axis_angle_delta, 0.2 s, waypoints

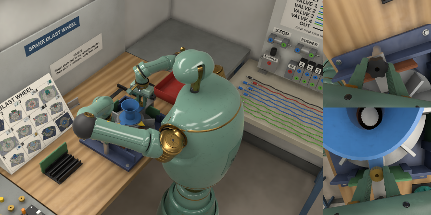R 382 -130 120, -1 -1 -100, 100 -1 -1, 23. L 415 152 109, 1 0 -100, 77 -64 0, 36. Base. Camera -313 1114 1438, 31 -66 -69, -88 -47 5

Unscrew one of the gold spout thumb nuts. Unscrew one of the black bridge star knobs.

right position: 0.0 0.1 0.2; rotation: 0.00 -0.01 -1.00 31.2; gripper: 3.5
left position: 0.0 0.0 0.2; rotation: -0.02 0.00 -1.00 31.3; gripper: 5.0
base: 0.0 0.0 0.0
